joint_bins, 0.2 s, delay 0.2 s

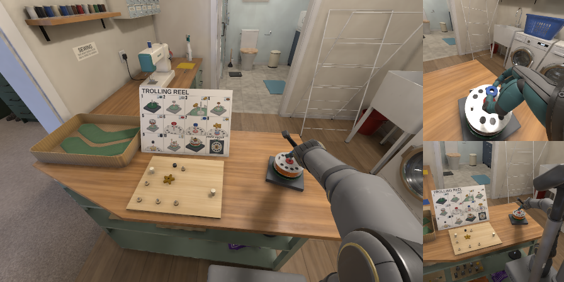R joints -1 -6 -11 122 -40 20 97, 508 -100 115, 51 26 -82, 44 -90 0, 11, tips 14 22 91, 14 54 92, 6 37 55. Torso joints 384. Base. Camera 24 166 566, 76 7 -64, 9 -100 0

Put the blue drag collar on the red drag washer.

129 129 129 130 124 126 132 26 128 128 128 128 128 128 128 128 128 128 128 128 128
